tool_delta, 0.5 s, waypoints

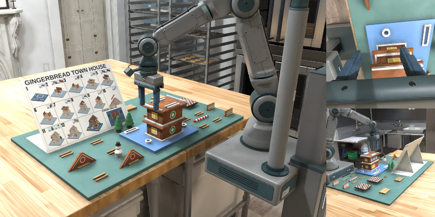R -52 444 1149, 1 100 1, -72 0 70, 65. Base. Camera 1547, 0 37 93, 100 0 0

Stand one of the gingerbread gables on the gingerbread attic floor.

R609469605500501500457 B500500500
